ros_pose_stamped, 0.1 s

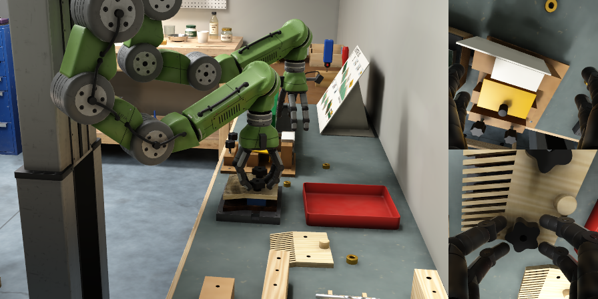R 367 31 87, 0 0 -100, 96 28 0, 35, tips 18 -25 147, 18 26 146, -18 26 146, -18 -25 147. L 443 407 144, 0 0 -100, 32 -95 0, 126, tips 18 74 147, 18 -74 147, -18 -74 147, -18 74 147. Base. Camera 444 -1295 620, -11 94 -32, 99 12 1
right_pose: {position: {x: 0.3667, y: 0.0314, z: 0.0871}, orientation: {x: 0.600, y: 0.800, z: 0.000, w: 0.002}}
right_gripper: {position: 0.0353}
right_thumb: {thumb_x: 0.0181, thumb_y: -0.0252, thumb_z: 0.1467}
right_index: {index_x: 0.0184, index_y: 0.0261, index_z: 0.1463}
right_middle: {middle_x: -0.0184, middle_y: 0.0261, middle_z: 0.1463}
right_ring: {ring_x: -0.0184, ring_y: -0.0251, ring_z: 0.1466}
left_pose: {position: {x: 0.4430, y: 0.4070, z: 0.1440}, orientation: {x: -0.987, y: -0.163, z: -0.001, w: 0.001}}
left_gripper: {position: 0.1261}
left_thumb: {thumb_x: 0.0184, thumb_y: 0.0740, thumb_z: 0.1466}
left_index: {index_x: 0.0184, index_y: -0.0741, index_z: 0.1465}
left_middle: {middle_x: -0.0184, middle_y: -0.0741, middle_z: 0.1465}
left_ring: {ring_x: -0.0184, ring_y: 0.0741, ring_z: 0.1465}
base: {forward: 0.0000, left: 0.0000, turn_left: 0.000}

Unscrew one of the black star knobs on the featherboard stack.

right_pose: {position: {x: 0.3666, y: 0.0321, z: 0.0876}, orientation: {x: 0.631, y: 0.776, z: -0.001, w: 0.002}}
right_gripper: {position: 0.0160}
right_thumb: {thumb_x: 0.0181, thumb_y: -0.0142, thumb_z: 0.1468}
right_index: {index_x: 0.0184, index_y: 0.0151, index_z: 0.1462}
right_middle: {middle_x: -0.0184, middle_y: 0.0151, middle_z: 0.1463}
right_ring: {ring_x: -0.0184, ring_y: -0.0141, ring_z: 0.1466}
base: {forward: 0.0001, left: 0.0000, turn_left: 0.000}
